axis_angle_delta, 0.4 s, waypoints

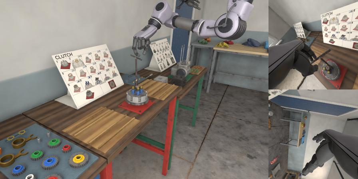R 643 -365 508, -59 -67 -45, 68 -71 16, 96, tips 15 -12 123, 26 105 124, 5 106 125, -16 106 122, -40 102 103. L 429 427 287, 0 0 -100, -22 -98 0, 22, tips 14 -29 122, 22 -66 127, 5 -65 126, -11 -40 65, -27 -38 58. Base. Camera -246 1052 492, 69 -60 -40, -65 -76 2

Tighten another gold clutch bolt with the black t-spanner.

right position: 0.0 0.0 0.0; thumb: 0.0 0.0 0.0; index: 0.0 0.0 0.0
left position: 2.2 0.4 0.7; rotation: -0.03 0.01 1.00 5.6; gripper: 2.4; thumb: 0.0 0.2 0.1; index: 0.0 -0.1 -0.1; middle: 0.0 0.0 -0.1; ring: 0.0 0.0 0.0; little: 0.0 0.0 0.1
base: 0.0 0.0 0.0
